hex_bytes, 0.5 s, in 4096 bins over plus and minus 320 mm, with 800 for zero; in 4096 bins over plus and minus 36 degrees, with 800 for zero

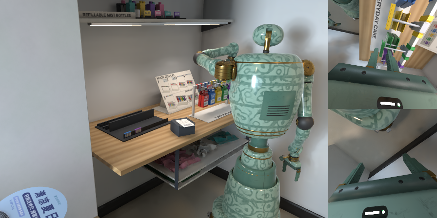R 899 1032 1568, 0 100 0, -27 0 96, 110. L 502 409 1916, -1 100 4, -69 -3 73, 24. Base. Camera 1500, 0 33 94, 100 -1 0

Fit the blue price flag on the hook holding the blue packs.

8008008008008008000009A684663F8128157E5C91800800800
